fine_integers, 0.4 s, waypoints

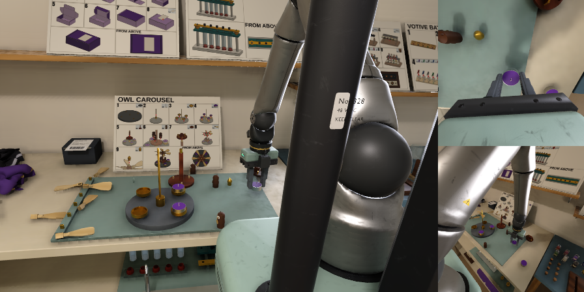R 464 23 853, 0 0 -100, 17 -98 0, 37. Camera -304 291 1295, 92 -17 -36, -16 -99 4
46370,2329,85337,-31250,-2732,16,3656

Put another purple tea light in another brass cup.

46530,9482,89011,-31251,-2750,-3,3065
